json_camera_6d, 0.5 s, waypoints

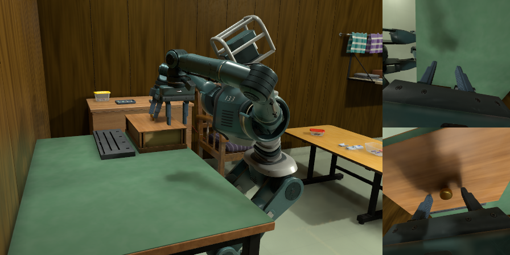R -177 -65 1476, -31 94 15, 37 26 -89, 69. L -50 -22 1082, -2 97 26, -94 7 -32, 46. Base. Camera 458, 2 -96 -26
{"right": {"position": [-0.177, -0.065, 1.476], "rotation": [0.878, 0.219, 0.425, 0.366, 0.263, -0.893], "gripper": 0.069}, "left": {"position": [-0.050, -0.022, 1.082], "rotation": [0.328, 0.252, -0.910, -0.944, 0.069, -0.321], "gripper": 0.046}, "base": [0.000, 0.000, 0.000]}

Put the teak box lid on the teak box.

{"right": {"position": [-0.188, -0.139, 1.473], "rotation": [0.879, 0.219, 0.424, 0.365, 0.264, -0.893], "gripper": 0.100}, "left": {"position": [-0.050, -0.022, 1.081], "rotation": [0.328, 0.252, -0.910, -0.944, 0.069, -0.321], "gripper": 0.046}, "base": [0.000, 0.000, 0.000]}
